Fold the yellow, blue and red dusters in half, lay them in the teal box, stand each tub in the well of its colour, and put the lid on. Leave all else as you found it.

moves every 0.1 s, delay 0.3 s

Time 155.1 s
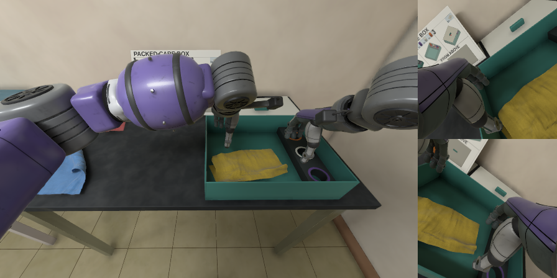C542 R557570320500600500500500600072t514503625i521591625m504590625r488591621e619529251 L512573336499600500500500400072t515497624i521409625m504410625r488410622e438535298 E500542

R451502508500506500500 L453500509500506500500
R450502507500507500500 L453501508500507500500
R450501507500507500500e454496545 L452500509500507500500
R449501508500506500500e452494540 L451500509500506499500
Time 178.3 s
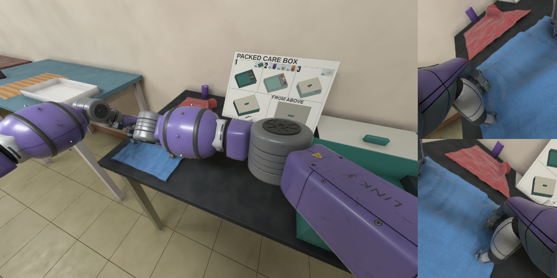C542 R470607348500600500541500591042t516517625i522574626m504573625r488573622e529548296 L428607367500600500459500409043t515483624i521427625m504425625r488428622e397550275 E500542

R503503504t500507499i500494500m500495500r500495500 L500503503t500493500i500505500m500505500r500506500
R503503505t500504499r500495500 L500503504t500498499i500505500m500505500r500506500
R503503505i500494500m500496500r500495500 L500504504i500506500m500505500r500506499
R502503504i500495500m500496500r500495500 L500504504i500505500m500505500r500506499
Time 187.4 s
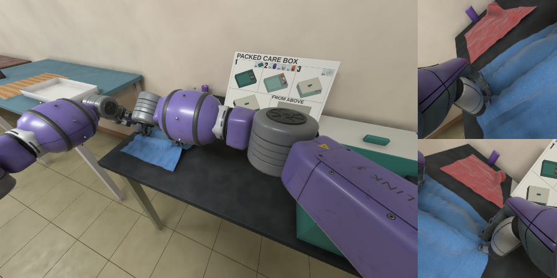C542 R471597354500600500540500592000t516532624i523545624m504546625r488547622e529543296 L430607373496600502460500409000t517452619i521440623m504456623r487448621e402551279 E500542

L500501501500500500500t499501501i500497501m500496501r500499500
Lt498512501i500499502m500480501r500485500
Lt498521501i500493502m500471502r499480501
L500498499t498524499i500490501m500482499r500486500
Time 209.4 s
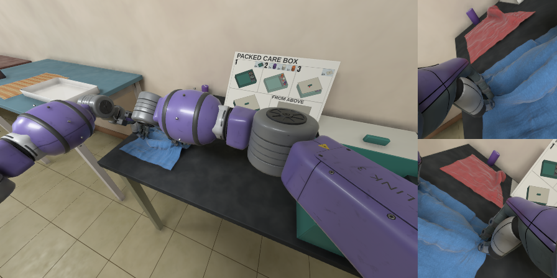C542 R471597354500600500540500592000t516532624i523545624m504546625r488547622e529543296 L430605371500600501459500409000t516460623i521446625m504445624r487449622e401553278 E500542

hold
hold
hold
R500490499 L499490499
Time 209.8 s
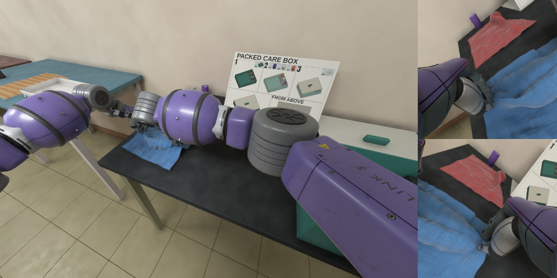C542 R471597354500600500540500592000t516532624i523545624m504546625r488547622e529543296 L430598371500600500459500409000t516460623i521445625m504445624r488449622e401550278 E500542

R499480498 L499480498
R499473498 L499471498
R499470498 L500468498
R499468498 L499467497500499500500
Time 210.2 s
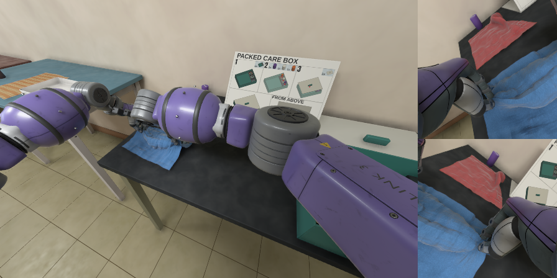C542 R471594353500600500540500592000t516532624i523545624m504546625r488547622e529543296 L430596371500600500459500409000t516460623i521445625m504445624r488449622e401550278 E500542

R498467497e501477501 L499466497
R499468497e500472501 L499467497
R499469498e499474500 L500467498
R499474498e499478499 L499473498
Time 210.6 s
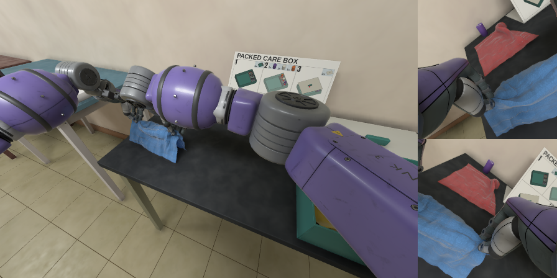C542 R470583352500600500540500592000t516532624i523545624m504546625r488547622e529537297 L430584370500600500460500408000t516460623i521445625m504445624r488449622e399545278 E500542

R499480499e497481499 L499479499
R499488499e498487499 L499487499
hold
R500500500
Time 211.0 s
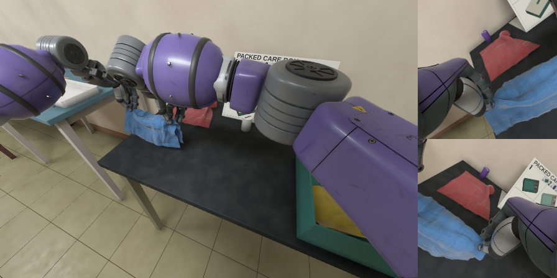C542 R470569351500600500540500592000t516532624i523545624m504546625r488547622e529526297 L430569369500600500460500408000t516460623i521445625m504445624r488449622e398539279 E500542

hold
hold
hold
hold
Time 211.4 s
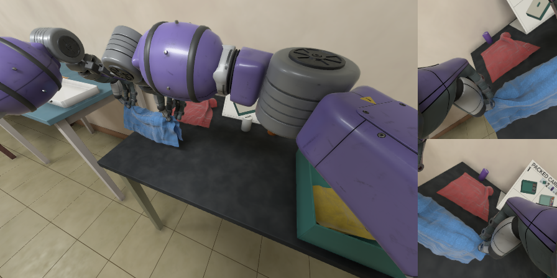C542 R470567351500600500540500592000t516532624i523545624m504546625r488547622e529523297 L430567369500600500460500408000t516460623i521445625m504445624r488449622e398538279 E500542

hold
hold
hold
hold
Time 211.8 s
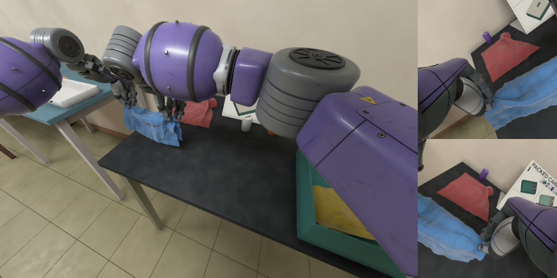C542 R470567351500600500540500592000t516532624i523545624m504546625r488547622e529523297 L430567369500600500460500408000t516460623i521445625m504445624r488449622e398538279 E500542

hold
hold
hold
hold
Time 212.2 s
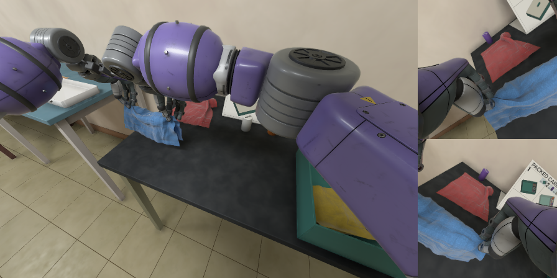C542 R470567351500600500540500592000t516532624i523545624m504546625r488547622e529523297 L430567369500600500460500408000t516460623i521445625m504445624r488449622e398538279 E500542

hold
hold
hold
hold
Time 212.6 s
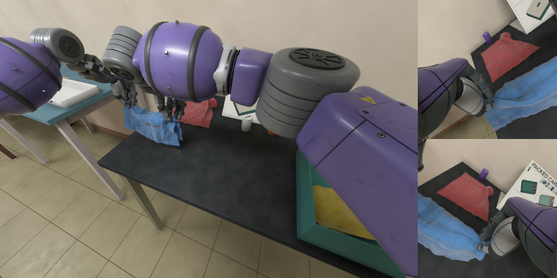C542 R470567351500600500540500592000t516532624i523545624m504546625r488547622e529523297 L430567369500600500460500408000t516460623i521445625m504445624r488449622e398538279 E500542

hold
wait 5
R500488500 L500488500e500492500
R502475501 L502476500e502486503
R511465503500497500500 L511465499500497500500
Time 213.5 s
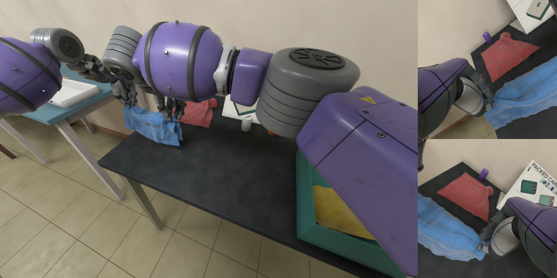C542 R470567351500600500540500592000t516532624i523545624m504546625r488547622e529523297 L430567369500600500460500408000t516460623i521445625m504445624r488449622e398538279 E500542

R523464507500493500500e526473500 L524464497500493500500
R538475512500488500500 L538474495500489500500
R549489516500485500500 L549489494500485500500
R552499517499484500500 L553499494500484500500
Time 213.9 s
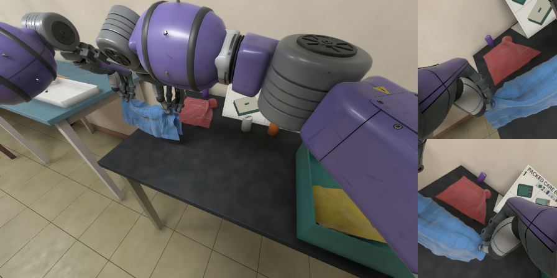C542 R471558352500600500539500592000t516532624i523545624m504546625r488547622e531518297 L431559369500600500462500408000t516460623i521445625m504445624r488449622e399534280 E500542

R554499518499484500500 L555500494500484500500
R553500516500484500500 L552500493500484500500e526492517
R553500517500484500500 L553500493500484500500
R553500517500484500500 L553499493500484500500
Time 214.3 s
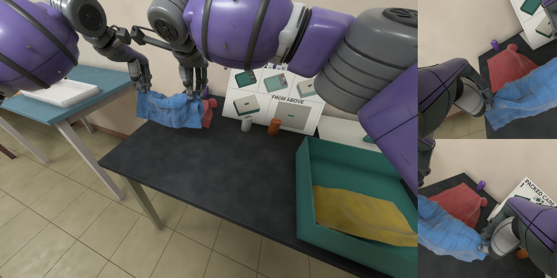C542 R490552358500600500519500598000t516532624i523545624m504546625r488547622e552514298 L450552366500600500481500402000t516460623i521445625m504445624r487449622e405531285 E500542

R552500517500484500500 L553500493500484499500
R554500517500484500500e535506487 L554500493500483500500
R554500517500484500500 L554500493500483500500
R548500515500485500500 L548500494500485500500
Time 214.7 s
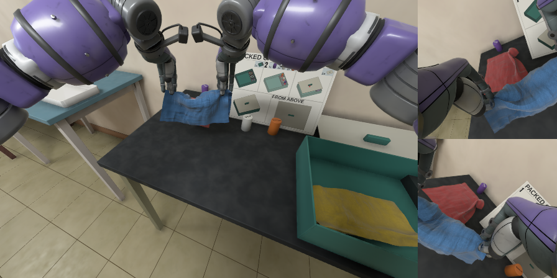C542 R512551365500600500496500600000t516532624i523545624m504546625r488547622e572518294 L473551363500600500504500400000t516460622i521445625m504445625r487449622e418527293 E500542

R542501514500487500500 L542501495500487500500
R532500511500490500500 L533500496501490500500
R524500508500492500500 L525500496501493500500e528493501
R513500504 L513500498500496500500
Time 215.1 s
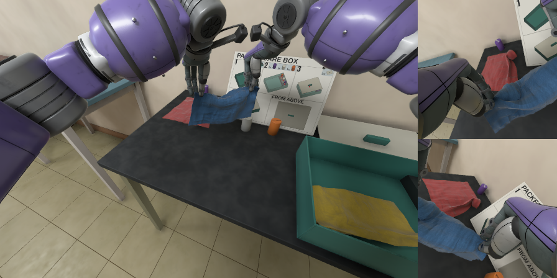C542 R535551372500600500473500596000t516532624i523545624m504546625r488547622e584521290 L495552360500600500528500404000t516460622i521445625m504445625r487449622e439525299 E500542

R504500501501499499500
hold
hold
R501500500
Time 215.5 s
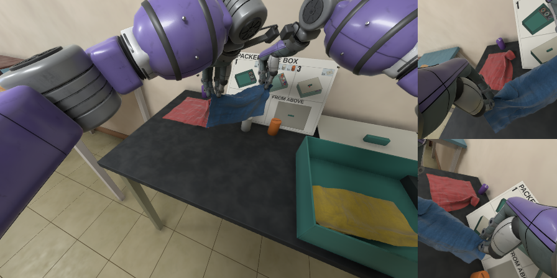C542 R545552376499600500462500592000t516532624i523545624m504546625r488547622e586523289 L506552359500600501539501408000t515460622i521445625m504445625r487449622e452523299 E500542

hold
L500500500
hold
hold
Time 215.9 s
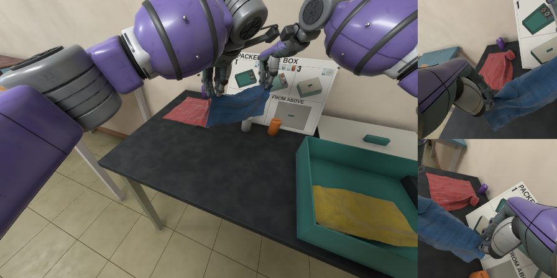C542 R546552376500600500462500592000t516532624i523545624m504546625r488547622e586523289 L506552359500600500539500408000t515460622i521445625m504445625r487449622e452523299 E500542

B500500498
B501502492
B503505481
B506507468
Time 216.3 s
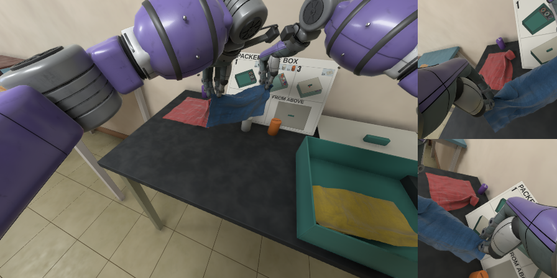C542 R546552376500600500462500592000t516532624i523545624m504546625r488547622e586523289 L506552359500600500539500408000t515460622i521445625m504445625r487449622e452523299 E500542

B508509458
B509512447
R500500500499499500500 B510514440
B512515432
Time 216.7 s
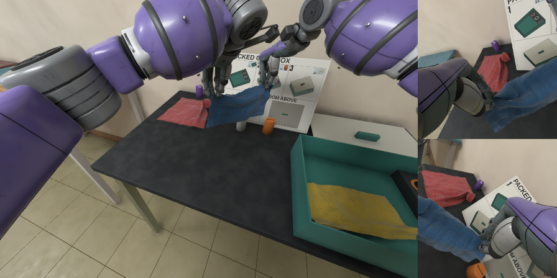C542 R546552376500600500462500592000t516532624i523545624m504546625r488547622e586523289 L506552359500600500538500408000t516460622i521445625m504445625r487449622e452523299 E500542

B513516426
B514517424
B514517420
B514517419
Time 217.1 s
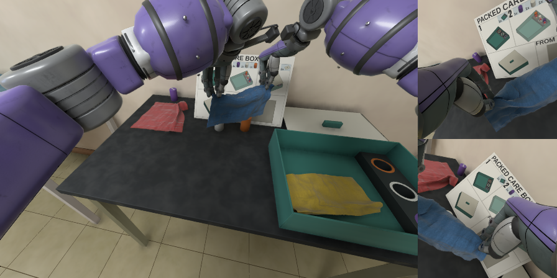C542 R546552376500600500461500592000t516532624i523545624m504546625r488547622e587523287 L506552359500600500539500408000t516460622i521445625m504445625r487449622e454523302 E500542

B514517423
B513516427
B512515431
B511514437
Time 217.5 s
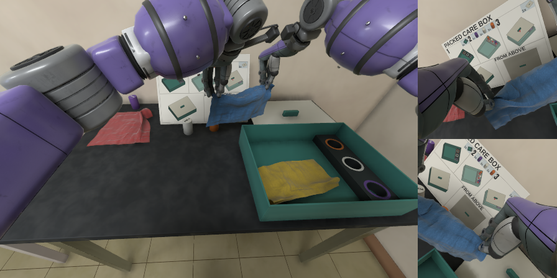C542 R546552375500600500461500592000t516532624i523545624m504546625r488547622e586523289 L506552359500600500539500408000t516460622i521445625m504445625r487449622e452523299 E500542

B510512447
B508510455
B506508465
R500500500 B504505477
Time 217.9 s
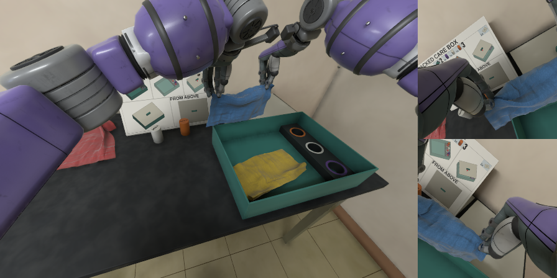C542 R546552375500600500461500592000t516532624i523545624m504546625r488547622e586523289 L506552359500600500539500408000t516460622i521445625m504445625r487449622e452523299 E500542

R500500500 B502502489
hold
hold
hold
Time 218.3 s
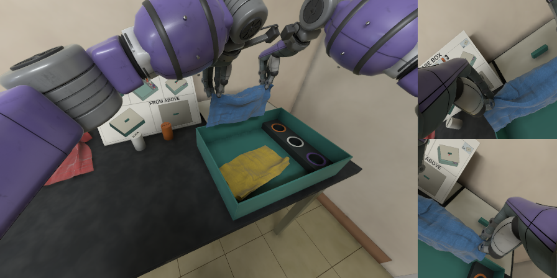C542 R546552375500600500461500592000t516532624i523545624m504546625r488547622e586523289 L506552359500600500539500408000t516460622i521445625m504445625r487449622e452523299 E500542

hold
hold
hold
hold
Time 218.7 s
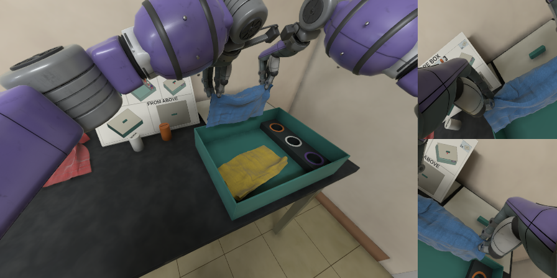C542 R546552376500600500461500592000t516532624i523545624m504546625r488547622e586523289 L506552359500600500539501408000t516460622i521445625m504445625r488449622e452523299 E500542

hold
hold
hold
hold
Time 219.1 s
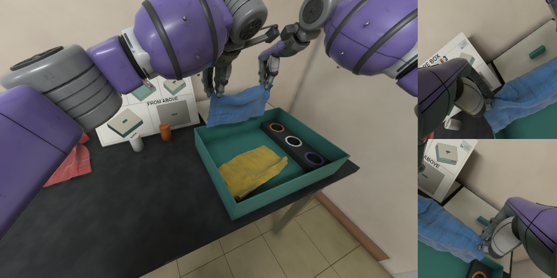C542 R546552376500600500461500592000t516532624i523545624m504546625r488547622e586523289 L506552359500600500539500408000t516460622i521445625m504445625r487449622e452523299 E500542

hold
hold
R501511500 L501511500
R502523499 L502522500
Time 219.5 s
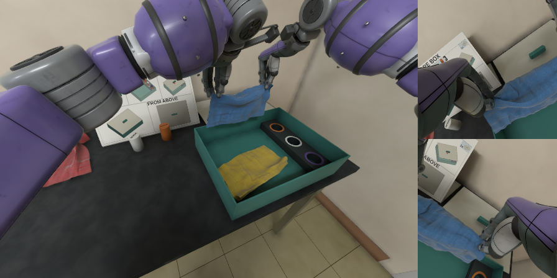C542 R546552376500600500461500592000t516532624i523545624m504546625r488547622e586523289 L506552359500600500539500408000t516460622i521445625m504445625r488449622e452523299 E500542

R503533499500501500500 L502533500500501500500
R504537499 L502537500
R503540498500501500500 L503540499500501500500
R504538496501501500500 L504538498e498519499
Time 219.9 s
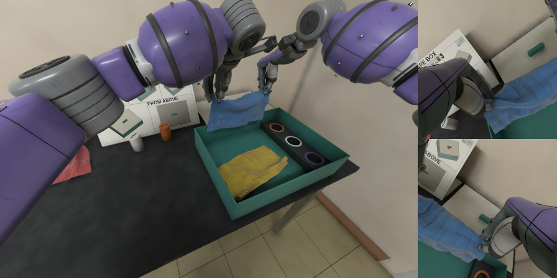C542 R546558375500600500461500592000t516532624i523545624m504546625r488547622e587525289 L507558359500600500538500408000t516460622i521445625m504445625r488449622e452526300 E500542

R506537489502501501500 L506537490501501500500e497518499
R509533481503501502500 L508533482503501501500
R512527475504501502500e530512474 L511527475504500502500
R513523470505500502500e531509471 L512523470505500502500
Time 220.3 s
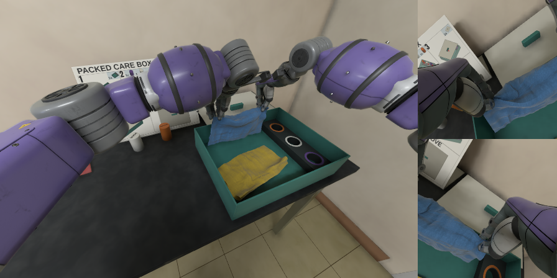C542 R548575374500600501463500593000t516532624i523545624m504546625r488547622e590534286 L508575358500600501537501407000t516460622i521445625m504445625r487449622e451535299 E500542

R513522468504500502500e530508468 L513522468504500502500
R512522468503500502500 L512521469503500501500
R512523468502500501500 L512523468502500501500
R512522470 L512522469
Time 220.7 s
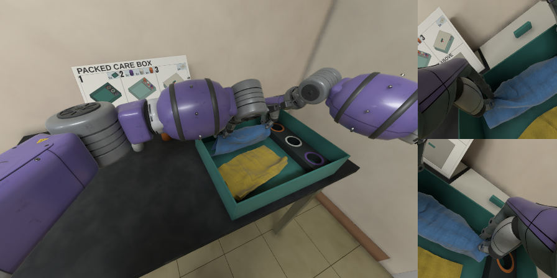C542 R553586363498600507463492593000t516532624i523545624m504546625r488547622e602540276 L512586347497600507536508407000t516460622i521445625m504445625r487449622e450542299 E500542

R513521470 L511522469e509513497
R512519472 L510519472
R510514477 L509514476
R508509482 L507509481499500500500
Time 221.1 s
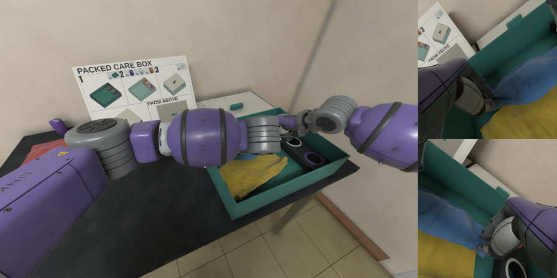C542 R558596350496599510464489593000t516532624i523545624m504546625r488547622e612543264 L517595334496599510536511407000t516460622i521445625m504445625r488449622e453549297 E500542

R504504490499500500500 L504504490
hold
hold
hold
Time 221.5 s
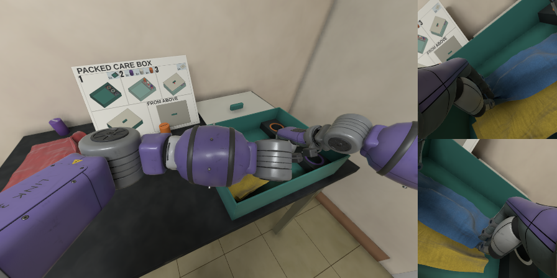C542 R562601340496599510464490593000t516532624i523545624m504546625r488547622e617543255 L521601324496599509536510407000t516460622i521445625m504445625r488449622e456554296 E500542

Li500509497
R501499499t500510497i498500500m500504500r499508501 L500499499t500496498i500501499m500497500r499493501
R503500494498500499500t499495500i500517503m500517501r499519501 L502499495498500499500t499513501i500487501m500485501r500485501e501493502
R505500489496500498500t499483500i500530502m500531500r499531501 L504500489496500498500t499524502i500477501m500483501r500474500e502488503
R506501486495500498500t499480501i500528501r500521500 L505501486495500498500t499525502i500478501m500481500r501482499e503487503
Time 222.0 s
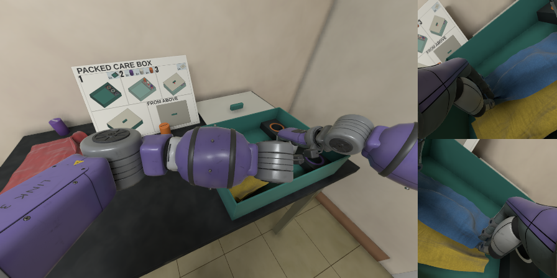C542 R562601340496600509464490593000t516532624i523545624m504546625r488547622e617543254 L521601324496600509536510407000t516460623i521445625m504445625r487449622e456554296 E500542

R505501486495499498500i499515497m500516499r501509499 L505501486495500498500t500515501e503488503
R505500487495499498500t500495500i499509498r501505498 L506500486495500498500m500494500r500494499e504488503
R506497487495500498500r501504499 L505497487495500498500e504486503
R504488490 L504488491496500499500e503481503
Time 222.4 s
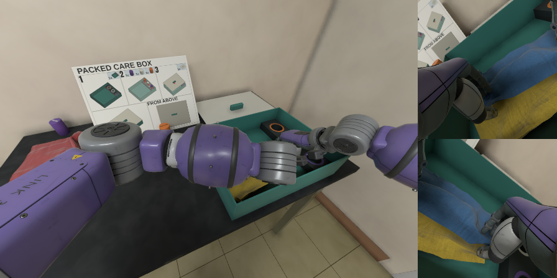C542 R564601336498600505464495593038t515519624i522570627m504574626r486575623e618542252 L522601320498600505537505407039t515480624i521425626m504427625r487426622e457550297 E500542

R502478494498500500500 L503477494e503472504
R501463497 L501463497e503457504
R501454499500500500500 L500454499501500501500e502445502
R500452500501500500500 L500452500e503443498
